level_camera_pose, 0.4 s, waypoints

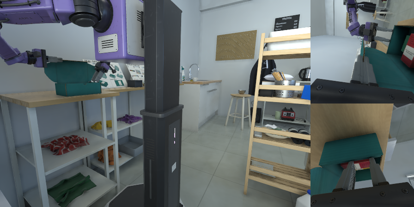R -408 24 1063, -36 82 -45, 79 0 -62, 35. L -564 -95 940, 62 0 79, -5 100 4, 2. Base. Camera 975, 0 17 98, 100 0 0
R398506516464582455579500438035 L359476485562500579495600504002 B500500500

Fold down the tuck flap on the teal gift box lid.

R398507516465582455579500439035 L358483486561500579438562548000
